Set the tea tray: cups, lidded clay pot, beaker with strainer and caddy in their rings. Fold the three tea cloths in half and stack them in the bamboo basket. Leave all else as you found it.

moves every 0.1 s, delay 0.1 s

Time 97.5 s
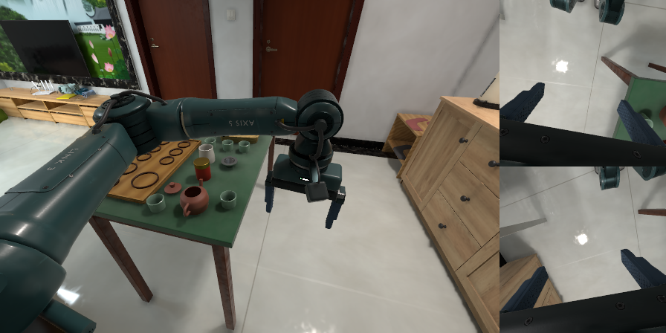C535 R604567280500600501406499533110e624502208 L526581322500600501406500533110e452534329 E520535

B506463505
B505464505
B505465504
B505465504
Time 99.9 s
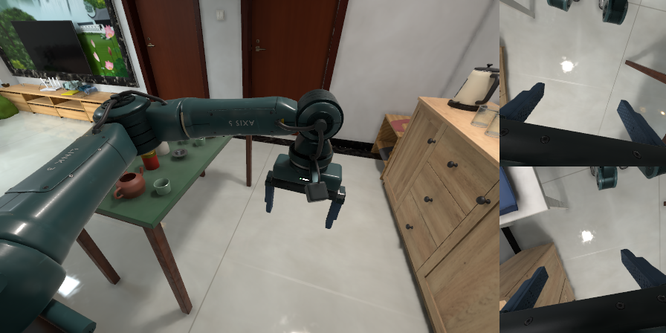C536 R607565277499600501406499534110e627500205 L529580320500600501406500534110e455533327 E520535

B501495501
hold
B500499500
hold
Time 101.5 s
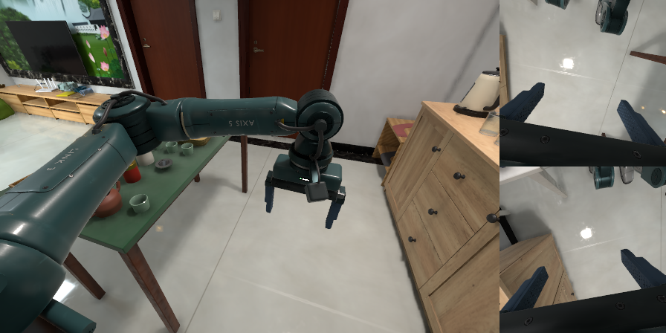C535 R607568281500600501406499535110e626503211 L529582325500600501406500535110e456536336 E520535

B566496502
B569496502
B572496502
B573496502
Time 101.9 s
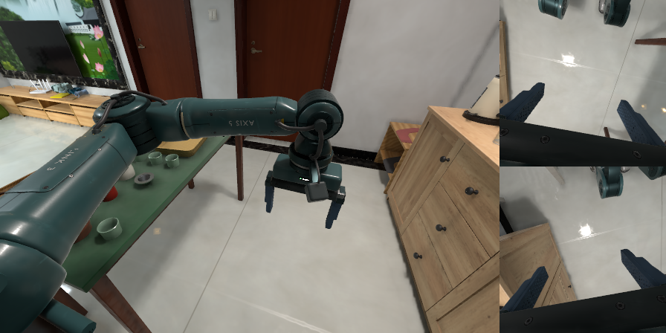C535 R607564287500600501406499534110e628499218 L529579330500600501406500534110e456532341 E520535

B574495502
B573495502
B572496502
B571496502
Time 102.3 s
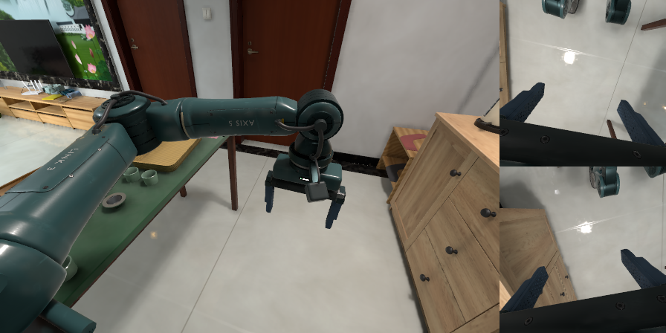C536 R604567281500600501406499534110e623502208 L526582324500600501406500534110e452535331 E520535

B569496502
B565496502
B560496502
B556497502
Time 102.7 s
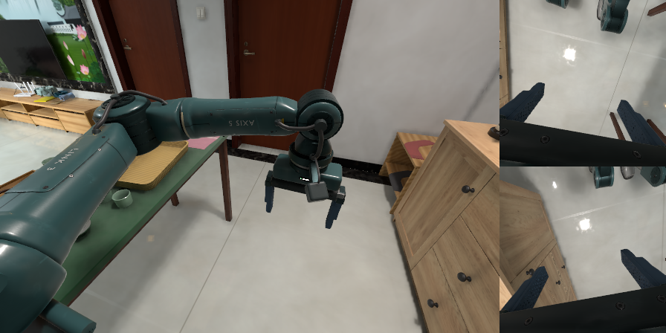C535 R604572284499600501406499534110e623507211 L525586326500600500406500534110e451539333 E520535

B551497502
B545497502
B539497501
B531498501
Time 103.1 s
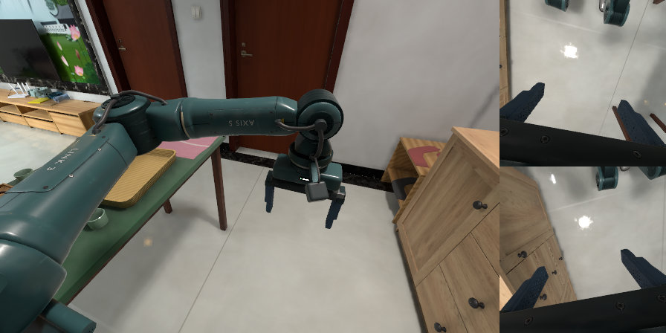C535 R602572280500600501406499535110e621507207 L525587324500600501406500535110e451540332 E520535

B523499501
B516499500
B509500500
B503500502
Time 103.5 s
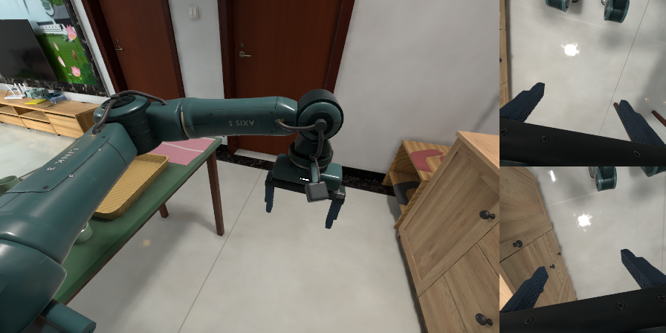C535 R603568280499600501406499533110e623503208 L525583323500600500406500533110e450536330 E520535

B501499506
B502498513
B504497520
B505496528
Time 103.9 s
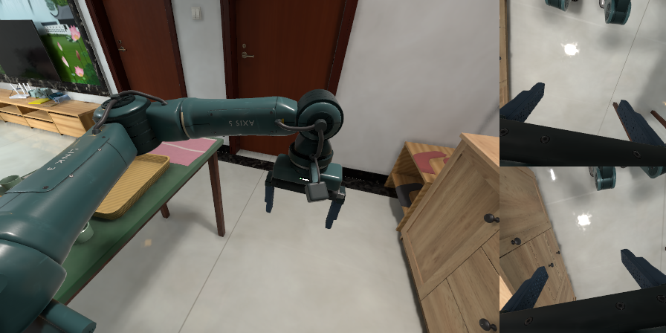C535 R603568281500600501406499533110e623503209 L524583323500600501406500533110e450536329 E520535

B506495534
B507494541
B509494547
B510493552
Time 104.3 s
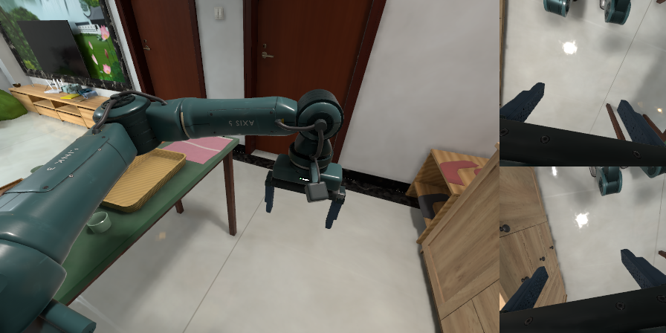C535 R601570285499600501405499532110e623505216 L522584326500600501405500532110e446537331 E520535

B510492558
B511491564
B512491568
B513491572
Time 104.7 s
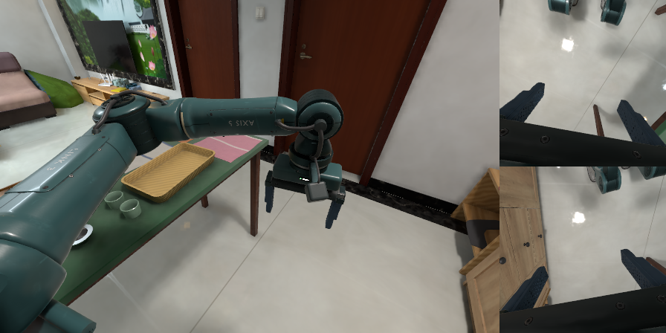C536 R602565283499600501404499529110e626500216 L521580321500600501404500529110e445533324 E520535

B513491575
B514490579
B515489582
B515489584
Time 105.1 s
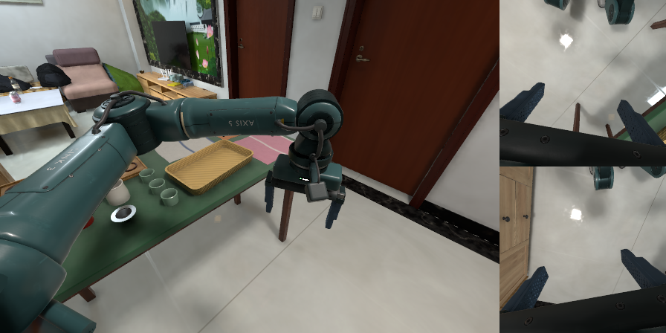C536 R602568281500600501405499533110e623503209 L523582323500600501405500532110e449536329 E520535

B515489586
B516489587
B516489587
B516489587
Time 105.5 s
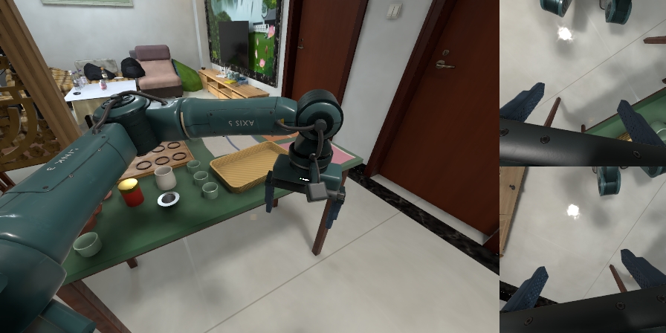C535 R597567286499600501404499528110e622502220 L516582324500600501404500528110e439535325 E520535

B515489586
B515489584
B515489582
B514490579
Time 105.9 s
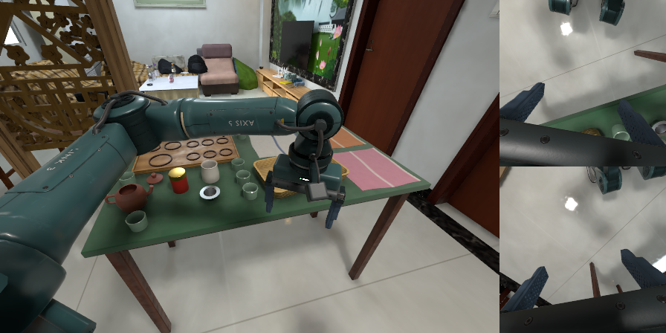C535 R600566285499600501404499529110e624501219 L520581324500600501404500529110e443534326 E520535

B513490577
B513490573
B512491569
B511492564
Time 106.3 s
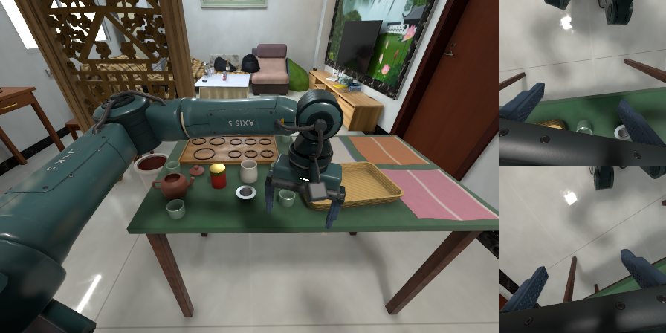C535 R599569287500600501405499530110e622504219 L519584326500600501405500530110e442537329 E520535

B511492560
B510492554
B508493547
B507495541
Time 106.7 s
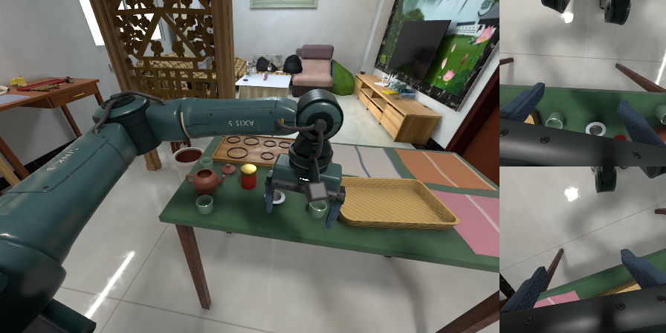C535 R599566282499600501405499531110e621501213 L520581323500600501405500531110e444534327 E520535

B506496536
B505496529
B504497522
B503498514
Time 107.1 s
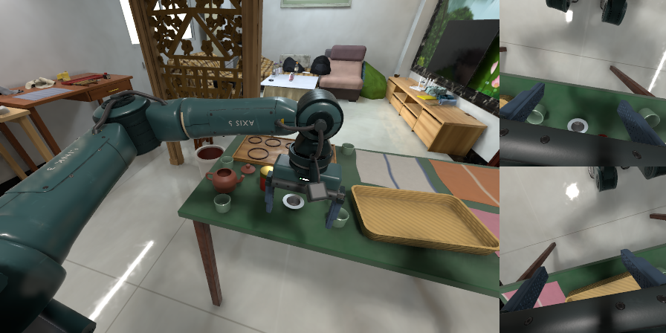C536 R601568278500600501406499534110e621503207 L523582321500600501406500534110e449536329 E520535

B501499507
hold
hold
hold
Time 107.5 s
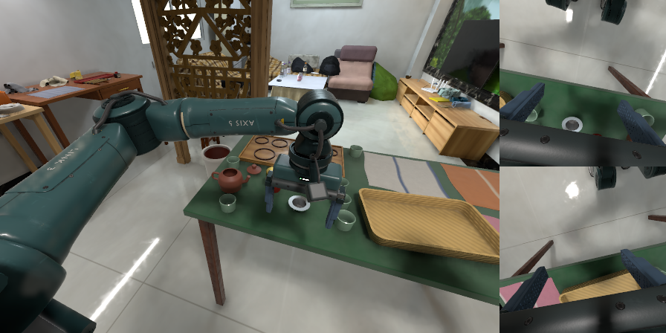C536 R602568276500600501407499536110e620503204 L525582321500600501407500536110e450536329 E520535

hold
E497500
E479500
E448501
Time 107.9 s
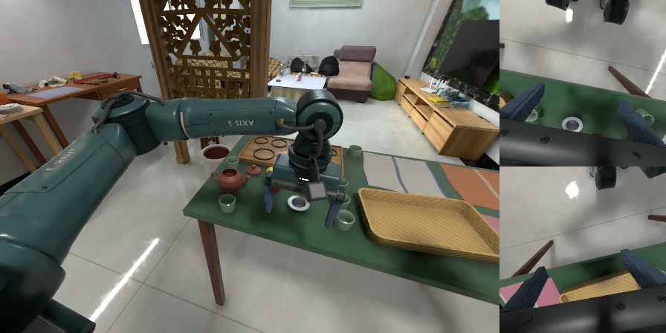C536 R602568277500600501407499536110e620503204 L524582321500600501407500536110e450536329 E520535

E415502
E394503
E391503
E409503
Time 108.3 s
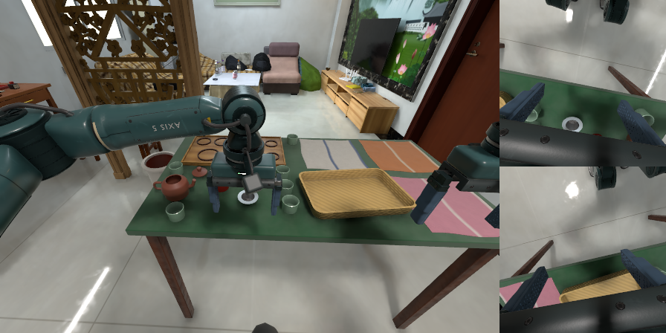C535 R581570310499600501400499506110e621505247 L494584329500600501400500506110e421538315 E497536

E441502
hold
hold
hold
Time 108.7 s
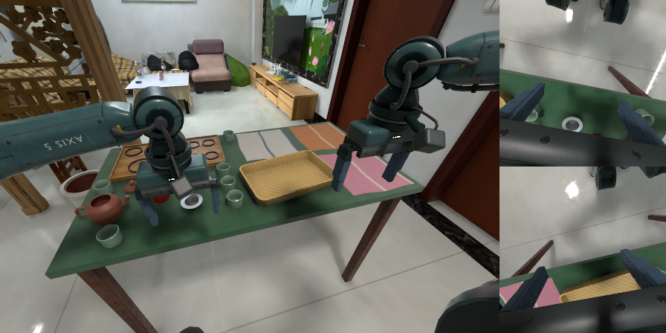C536 R555568328499600500403499475110e612503279 L466582320500600501403500475110e401536284 E485536

hold
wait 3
L498500500500498500500
L493499500500494499500
L487497501501489498500
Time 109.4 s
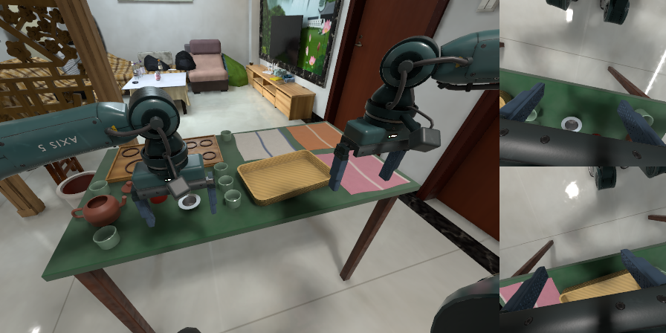C536 R554568329499600500403499474110e611503281 L464582319500600501404500472110e400536283 E485536

L480495501501483498500
L473494500501477497500
L467493499501471496500
L462493497501467495500
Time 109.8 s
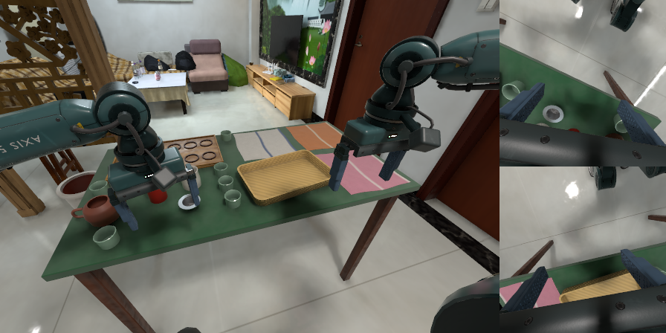C536 R554568329499600500403499474110e611503281 L455580319504600503416505446110e393536277 E485536

L458492494501463494500
L456491491500460493500e468499461
L454491488500457493500e470498457
L454490486500455492500e473499454
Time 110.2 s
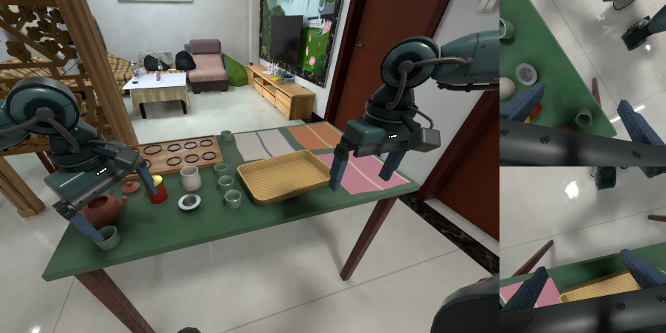C536 R554568329499600500403499474110e611503281 L437577316510599508458512410110e380536263 E485536

L455491483500455491500e475503450
L457491481500456491500e479503449
L460492478499457491500e483502448
L465493477499459491500
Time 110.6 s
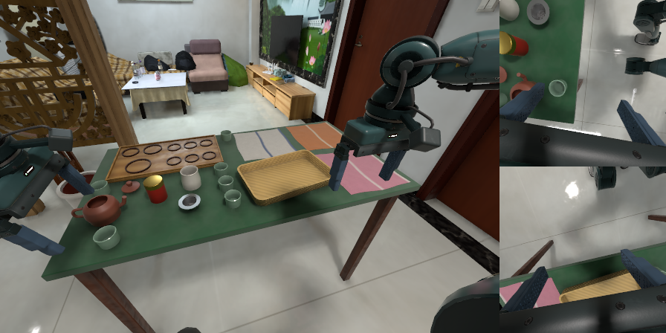C536 R554568329499600500403499474110e611503281 L418573309515597517523514404110e369536242 E485536

L469494478499462491500
L473495479499466491500
L477497481499471492500
L482497484500476493500
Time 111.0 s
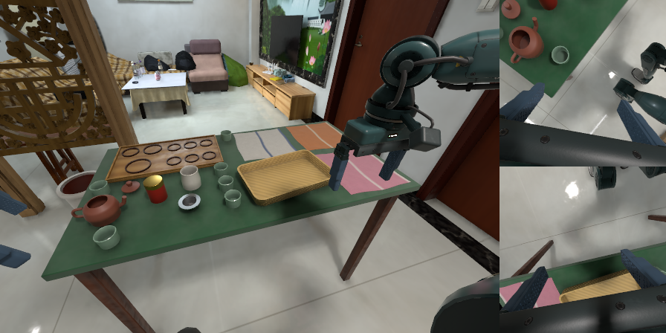C536 R554568329499600500403499474110e611503281 L406570299517595525571506429110e365538222 E485536

L487498487500481495500
L491498491500487496500
L495499495499493498500
hold
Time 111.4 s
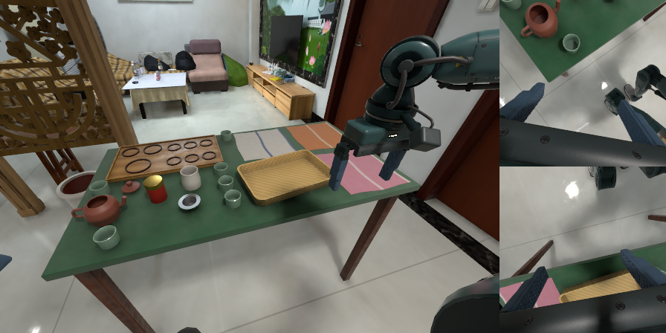C536 R554568329499600500403499474110e611503281 L400569294517594530586500449110e365540211 E485536

L500500500500499500500
hold
hold
hold
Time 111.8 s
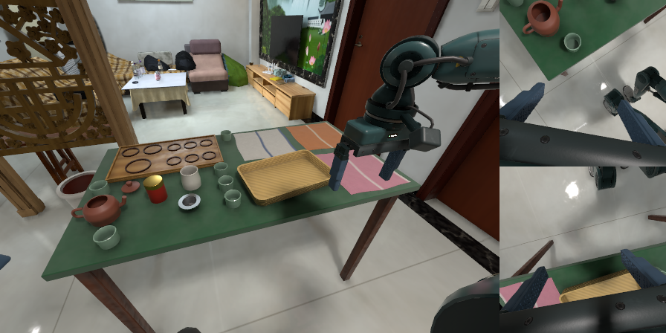C536 R554568329499600500403499474110e611503281 L400569294517594530587500451110e365540211 E485536

R501500500500501500500
R503499500500503500500
R505498501501505500500
R507498501501508501500
R510498501502511501500e506501491
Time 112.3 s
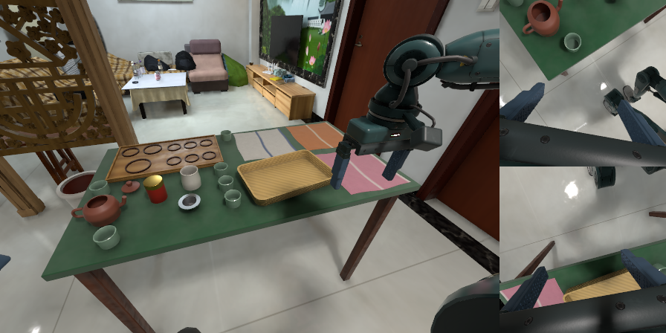C536 R556567329498600501402499481110e612504279 L400569294517594530587500451110e365540211 E485536

R513497501502514501500e507501488
R514496501502517502500e508504487
R515497500502519503500e510507486
R516498500502521503500e510507485
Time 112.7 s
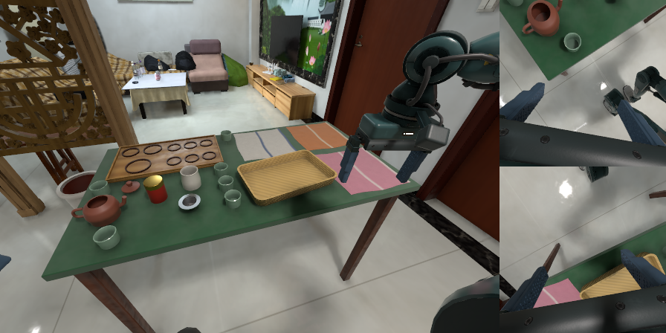C536 R561566330496600505400496505110e616505274 L400569294517594530587500451110e365540211 E485536

R516498500501522503500
R516499500501524504500
R516500499501525505500
R515502498501526506500 L500500500
